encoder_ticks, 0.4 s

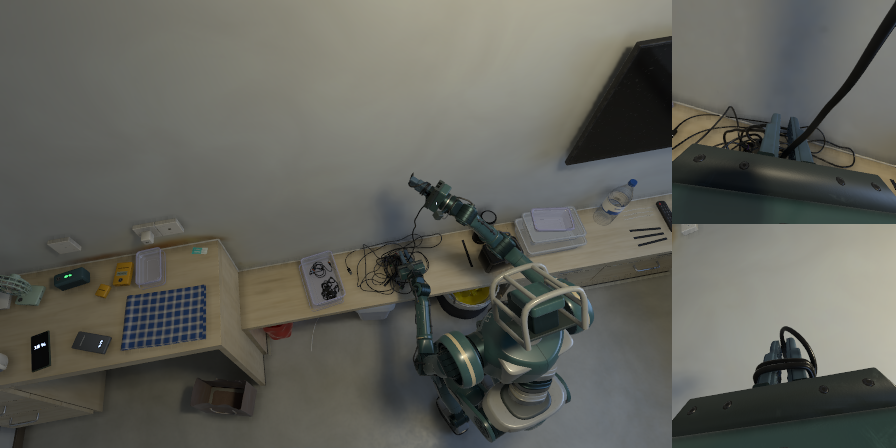R joints 82 -11 -31 82 11 -56 -55, 592 109 736, 83 52 19, -8 -21 97, 9. L joints 10 6 -24 93 -29 -28 39, 599 103 165, 97 -12 -21, -13 -99 0, 12. Torso joints 182. Base. Camera -151 631 1998, 48 -15 -86, -40 -91 -7
2985,1926,1690,2977,2170,1413,1418,9,2167,2111,1773,3105,1721,1726,2487,12,182,0,0,2048

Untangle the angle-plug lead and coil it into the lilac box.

3008,1927,1697,2966,2188,1400,1409,0,2167,2111,1773,3105,1721,1726,2487,12,182,0,0,2048
